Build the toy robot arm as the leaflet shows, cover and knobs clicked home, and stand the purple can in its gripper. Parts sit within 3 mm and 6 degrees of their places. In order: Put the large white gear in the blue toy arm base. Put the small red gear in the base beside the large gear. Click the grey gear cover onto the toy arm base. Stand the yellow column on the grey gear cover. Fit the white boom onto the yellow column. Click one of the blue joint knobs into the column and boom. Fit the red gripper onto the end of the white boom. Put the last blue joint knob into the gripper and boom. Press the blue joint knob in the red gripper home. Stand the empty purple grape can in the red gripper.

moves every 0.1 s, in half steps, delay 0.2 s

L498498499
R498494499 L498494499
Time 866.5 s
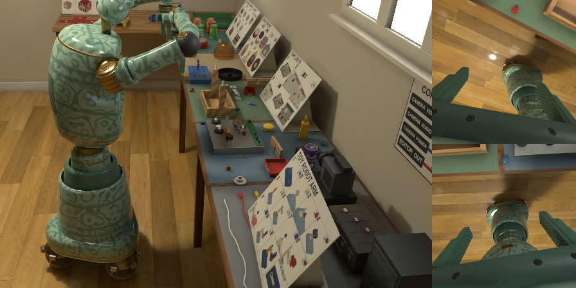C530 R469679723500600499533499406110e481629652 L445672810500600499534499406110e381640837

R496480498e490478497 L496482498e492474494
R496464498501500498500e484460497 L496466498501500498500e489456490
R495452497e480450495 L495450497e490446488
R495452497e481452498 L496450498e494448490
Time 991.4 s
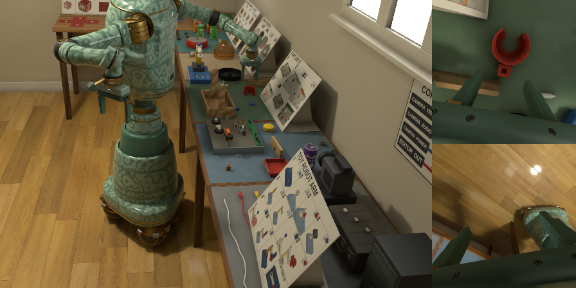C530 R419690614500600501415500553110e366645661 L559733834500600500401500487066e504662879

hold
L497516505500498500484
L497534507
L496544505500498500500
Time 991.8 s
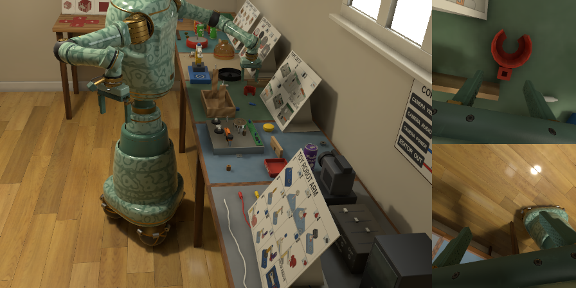C530 R419690614500600501415500553110e366645661 L559734834500600500401500487066e504662879

L497546501
L499536502
L499526502
L500516500
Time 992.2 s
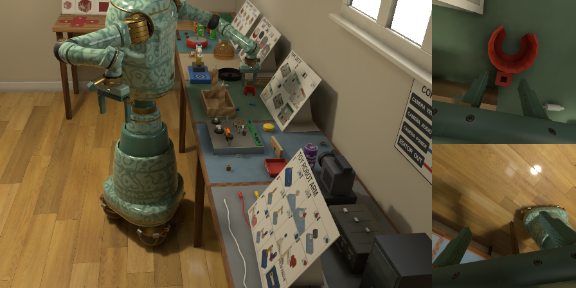C530 R419690614500600501415500553110e366645661 L558743835500600500401500486050e504666877

L500512500
hold
hold
hold
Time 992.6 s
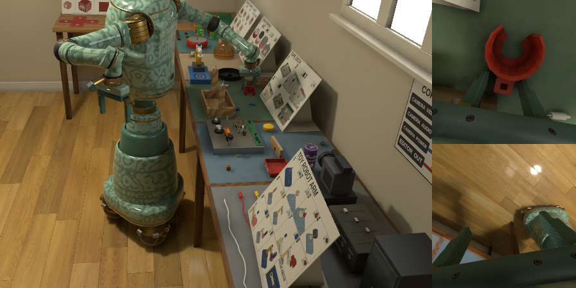C530 R419690614500600501415500553110e366645661 L558747835500600500401500486050e504668877

L500500500500500500469
hold
hold
hold
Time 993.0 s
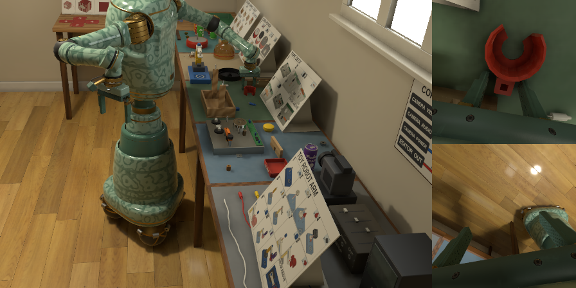C530 R419690614500600501415500553110e366645661 L558747835500600500401500486025e504668877

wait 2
L499476502500500500490
L497452501
L496424500
L489406499
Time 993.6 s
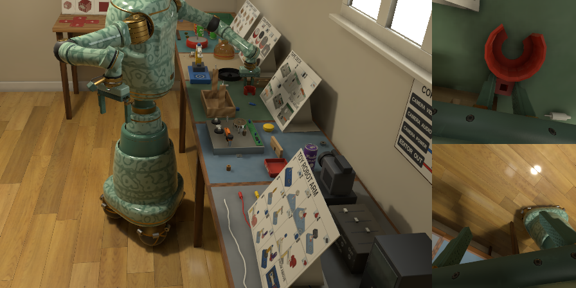C530 R419690614500600501415500553110e366645661 L558744835500600500401500486025e503666878

L474394499
L456392499e485442540
L438400499
L423412498
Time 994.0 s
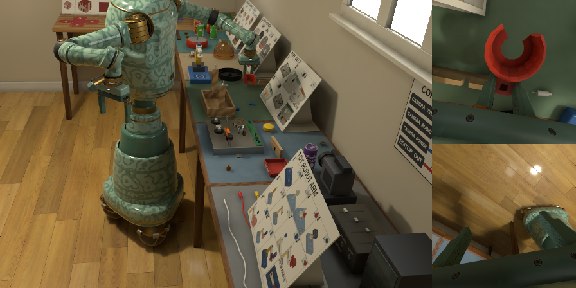C530 R419690614500600501415500553110e366645661 L554724834501600500401501486025e501655886

L417428497
L417444497499500502500
L432464498
L452478499
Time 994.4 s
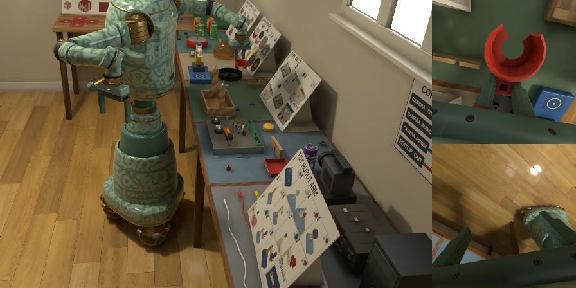C530 R419690614500600501415500553110e366645661 L538706834501600500401501486025e494647894

L473488500
hold
hold
hold
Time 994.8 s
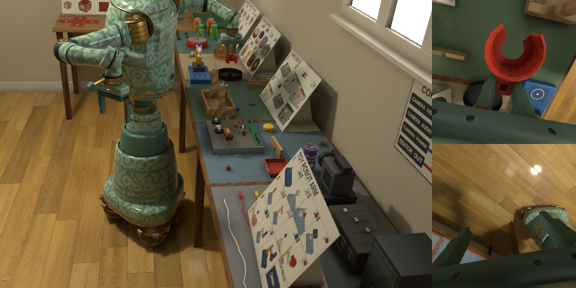C530 R419690614500600501415500553110e366645661 L529702834500600500401500486025e491645897

B497500500
B486499500
B472498501
B459496501
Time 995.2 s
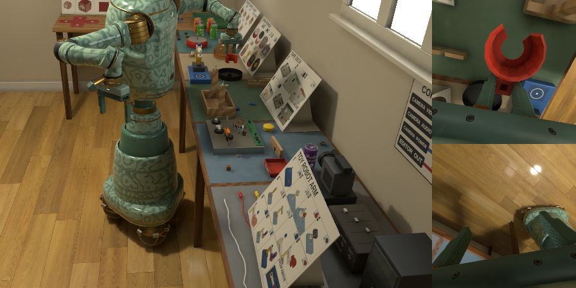C530 R419690614500600501415499553110e363645661 L529702834500600500401500486025e489645897

B449495501
B442495502
B441495502
B443495502
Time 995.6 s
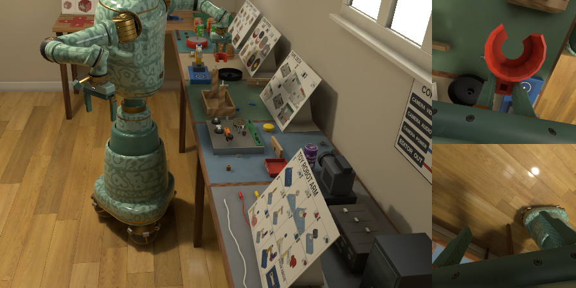C530 R400690616500600501415500553110e343645664 L509702837500600500401500486025e468645899

B451496501
B461497501
B475498501
B489499500
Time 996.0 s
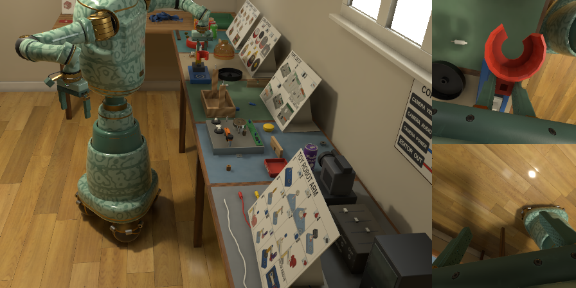C530 R378690619500600501415500552110e323645666 L486702840500600500401500485025e446645902

hold
hold
hold
hold
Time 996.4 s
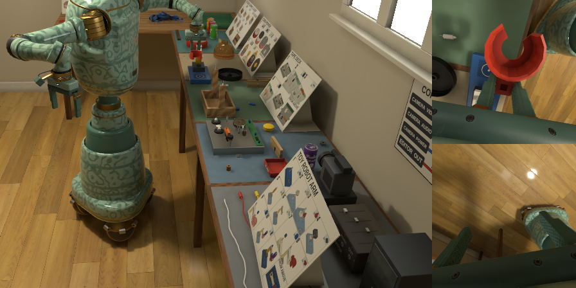C530 R374690619500600501415500552110e320645666 L482702840500600500401500485025e444645902

hold
hold
L506494519502502501500
L511488541504504502500
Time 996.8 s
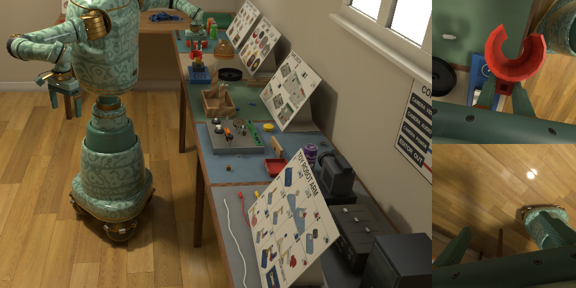C530 R374690619500600501415500552110e320645666 L482702840500600500401500485025e444645902

L517482562504506502500
L521480570506506501500
L519482562506506501500
L514486545
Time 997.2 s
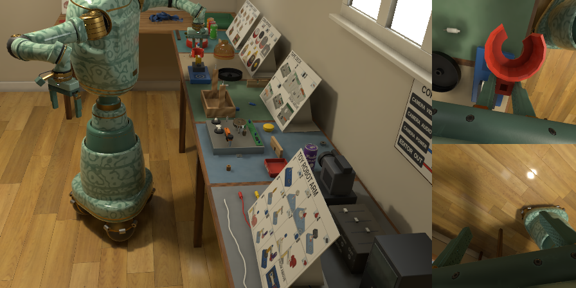C530 R374690619500600501415500552110e320645666 L485699850499600502401499489025e439643906

L507492523502502501500
L503498508
hold
hold
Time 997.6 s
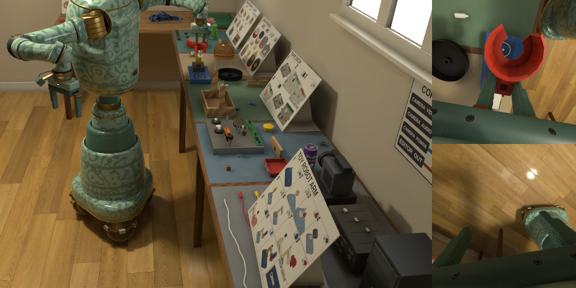C530 R374690619500600501415500552110e320645666 L488697858499600504400499491025e437642907

hold
hold
hold
L498500499
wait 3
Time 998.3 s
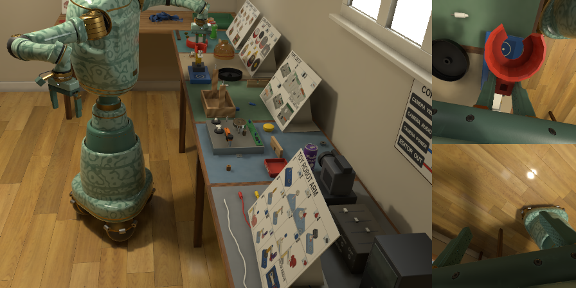C530 R374690619500600501415500552110e320645666 L488697858499600504400499491025e437642907

L503508504500498500500
L505518504500496500500
L503520504
L502516501
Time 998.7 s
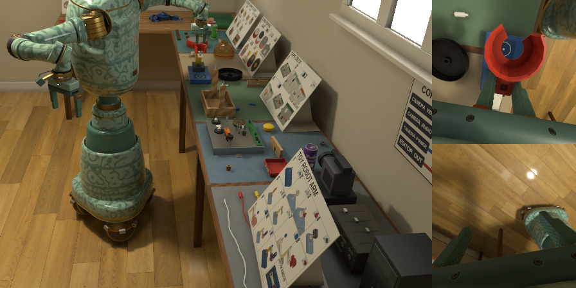C530 R374690619500600501415500552110e320645666 L488699858498600504401499490025e437642907

L500516500498498499500
L500520500
L501524503500498500500
L502526501500498500500
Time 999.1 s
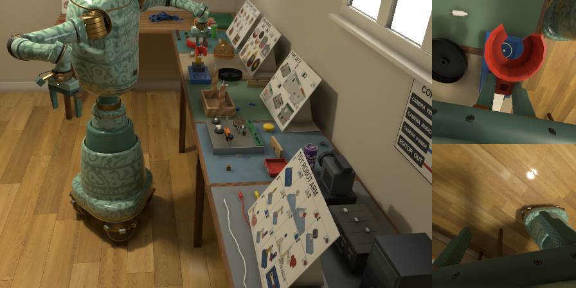C530 R374690619500600501415500552110e320645666 L489703859499600504401499489025e437643907

L502524501
L500516500
L499508502
hold
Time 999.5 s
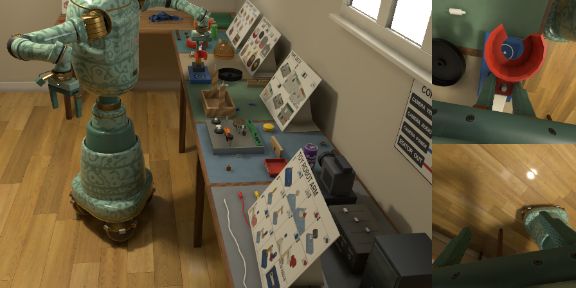C530 R374690619500600501415500552110e320645666 L489708859498600504401499488025e437645906

hold
hold
L500500500500500500513
hold
hold
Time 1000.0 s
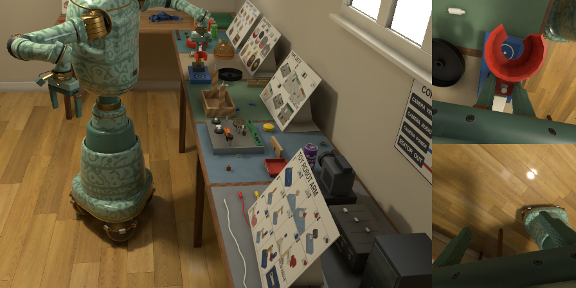C530 R374690619500600501415500552110e320645666 L489709859499600504401499488026e437645906

hold
L498486499
L499462497
L501444480
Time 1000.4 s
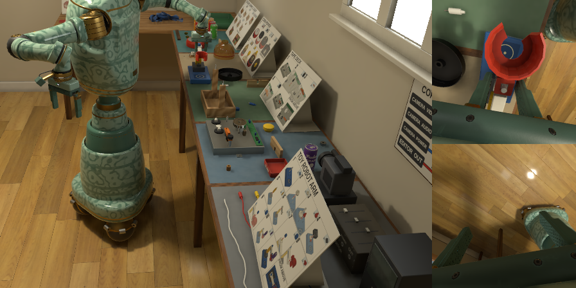C530 R374690619500600501415500552110e320645666 L489708859499600504401499488038e437645906

L502436450
L503448417500514500515
L504470391500538500500
L503488379500550500519
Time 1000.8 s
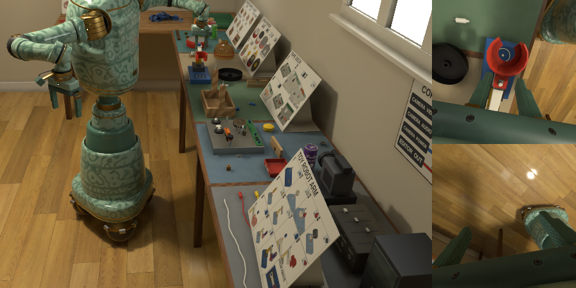C530 R374690619500600501415500552110e320645666 L489696849499600504400499492043e443643903

L502494381500548500500
L501498401500536500504
L500498427498524499500
L499500455498514499500
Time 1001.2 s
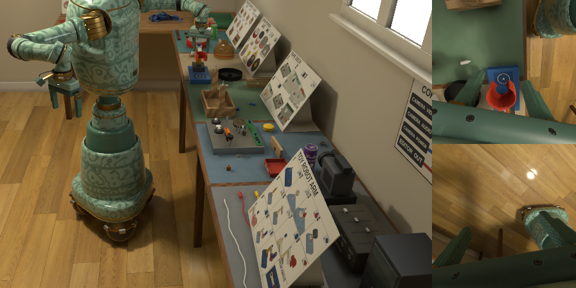C530 R374690619500600501415500552110e320645666 L489694825500600505403499524066e459646888

L500500482498506499500
hold
hold
hold
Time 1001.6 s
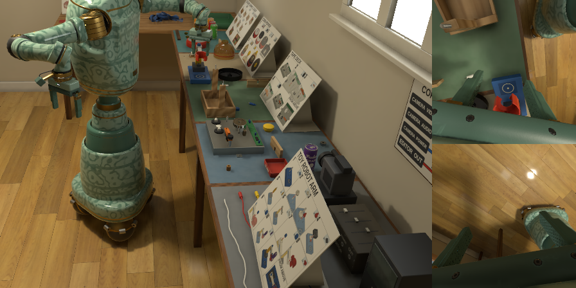C530 R374690619500600501415500552110e320645666 L489694819501600504405500531066e462646884

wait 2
B505499500
B511498500
B516498500
B521498499
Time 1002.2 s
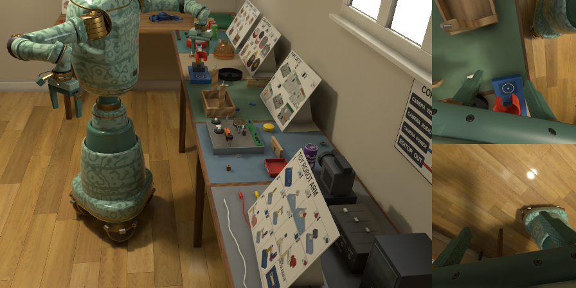C530 R375690619500600501415500552110e322645665 L490694819501600504405500531066e464646884

B526497499
B529496499
B531496499
B533496499
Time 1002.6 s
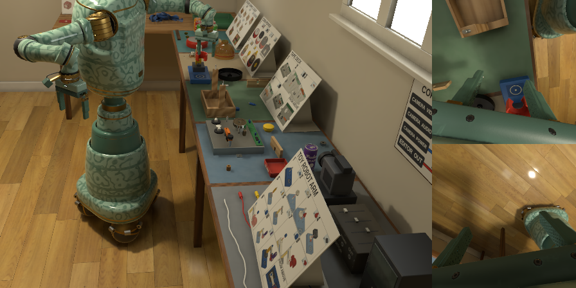C530 R384690616500600501415500552110e332645662 L500694816501600504405500531066e474646880

B533496500
B532496500
B530496499
B527496499
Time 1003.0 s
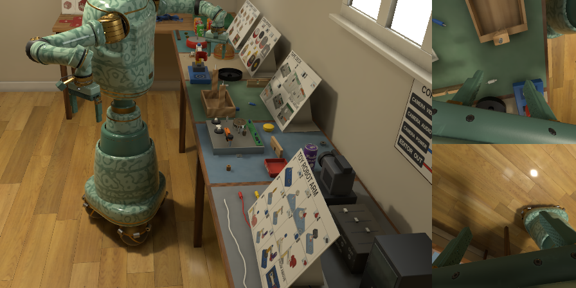C530 R397690611500600501415500553110e345645658 L513694811501600504405500531066e488646876

B524497500
B519497500
B514498499
B508499499
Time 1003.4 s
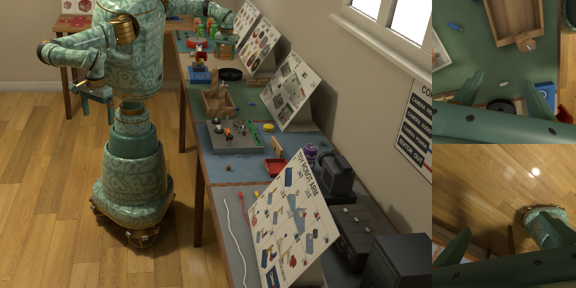C530 R408690608500600501415500553110e355645654 L524694807501600504405500531066e498646872

hold
hold
hold
hold
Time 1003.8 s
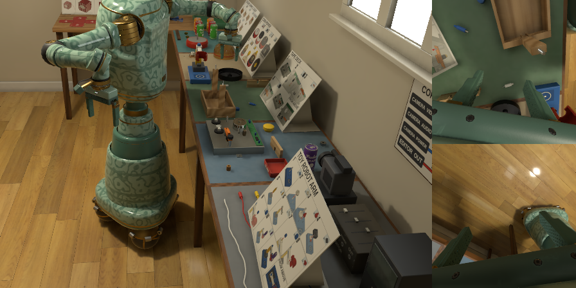C530 R410690607500600501415500553110e356645654 L527694806501600504405500531066e500646871

hold
Le502484501
Le501466503
Le502454501
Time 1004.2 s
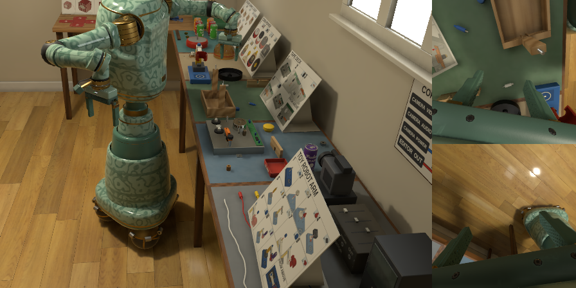C530 R410690607500600501415500553110e356645654 L527694806501600504405500531066e500645872

Le502452501
Le503452499
L498498499e500454500
Le500456496
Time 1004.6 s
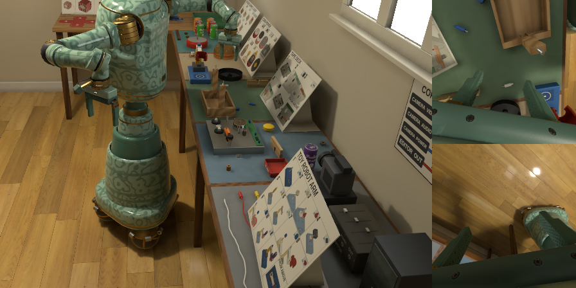C530 R410690607500600501415500553110e356646654 L527694806501600504405500531066e500635872

hold
hold
hold
hold
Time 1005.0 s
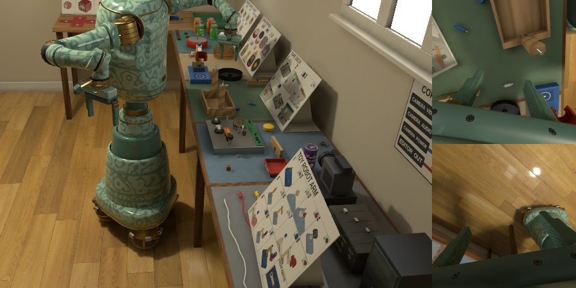C530 R410690607500600501415500553110e356645654 L526694806501600504405500531066e500630871

hold
L506508483499514502500
L514520462499532502500
L523532440499548502500
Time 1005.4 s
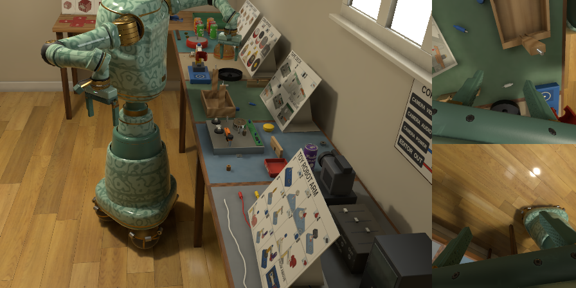C530 R410690607500600501415500553110e356645654 L527694805501600504405500532066e501630870

L529540423499562502500
L530548415497574501500
L532556416497580501500
L529562421496584503500
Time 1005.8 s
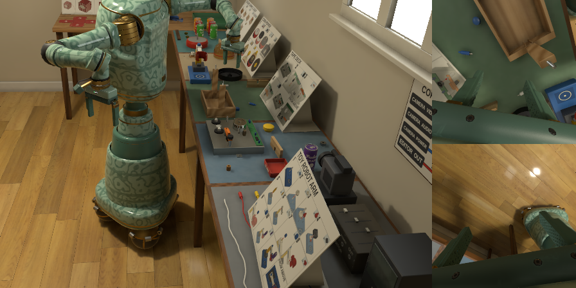C530 R410690607500600501415500553110e356645654 L532702792500600503425498566066e509638856

L526566428496580503500
L522576437497560501500
L520586445496536498500
L514592458497516496500
